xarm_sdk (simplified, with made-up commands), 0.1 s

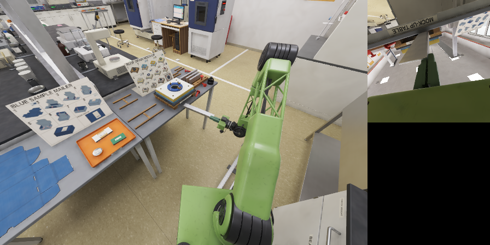R 699 63 16, 44 90 1, -90 44 0, 1. Base. Head 5 49. Camera 18 202 704, 66 6 -75, 9 -100 0
arm.set_servo_cartesian([699.2, 63.1, 15.7, -12.4, 89.3, 51.4])
arm.set_gripper_position(10)
base.move(0.0, 0.0, 0.0)
head.move(5.2, 48.7)

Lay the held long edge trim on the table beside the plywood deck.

arm.set_servo_cartesian([728.2, 41.1, 16.7, -32.3, 88.9, 36.5])
arm.set_gripper_position(0)
